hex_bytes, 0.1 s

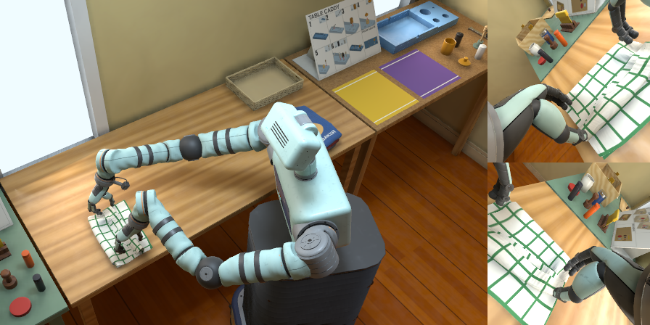R -390 1433 1097, 21 97 14, -81 26 -53, 34, tips 12 16 105, 18 63 105, 3 63 105. L -283 1433 956, 13 98 13, 83 -18 53, 51, tips 13 -8 104, 18 -71 105, 4 -71 105. Base. Camera 1491, 4 73 68, 100 -6 0

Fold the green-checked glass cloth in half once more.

80080080080080080090E8008008008008008008008008007F881080686282A7EE5CC800800800800800800800800800800800800
